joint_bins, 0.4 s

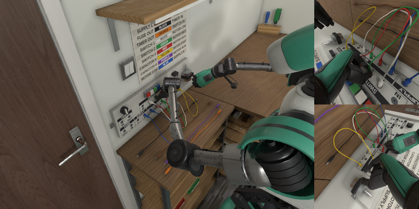R joints 38 61 -39 121 36 -55 -46, 551 -244 187, 75 -43 -50, 31 90 -31, 7, tips 15 31 124, 16 63 125, 6 43 74, -10 40 66, -21 39 60. L joints 61 10 -51 77 36 -65 -72, 648 -25 172, 79 20 -58, 7 91 41, 0, tips 17 -35 123, 16 -55 125, 6 -45 63, -10 -43 56, -22 -41 51. Torso joints 283. Base. Camera 26 596 831, 56 -54 -63, -74 -66 -9

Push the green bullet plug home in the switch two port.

128 128 128 128 128 128 128 20 128 128 128 128 128 128 128 128 128 128 128 128 128 128 128 130 126 129 122 131 129 124 0 128 128 128 128 128 128 128 128 128 128 128 128 128 128 128 128 128 128 128
